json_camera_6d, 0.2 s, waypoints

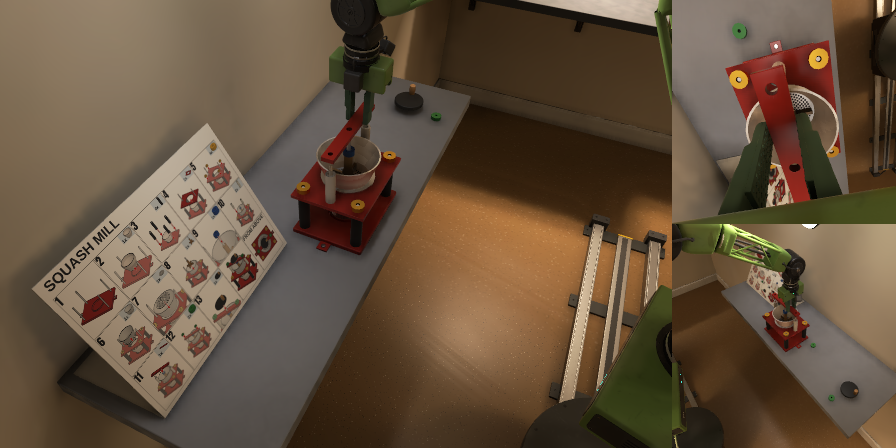R 45 -207 1085, -1 69 72, 91 31 -28, 25. Base. Camera 855, 1 -70 -72
{"arm": {"position": [0.045, -0.207, 1.085], "rotation": [0.419, -0.653, 0.631, 0.908, 0.309, -0.283], "gripper": 0.025}, "base": [0.000, 0.000, 0.000]}

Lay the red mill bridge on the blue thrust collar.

{"arm": {"position": [0.045, -0.198, 1.095], "rotation": [0.419, -0.652, 0.632, 0.908, 0.310, -0.282], "gripper": 0.000}, "base": [0.000, 0.000, 0.000]}
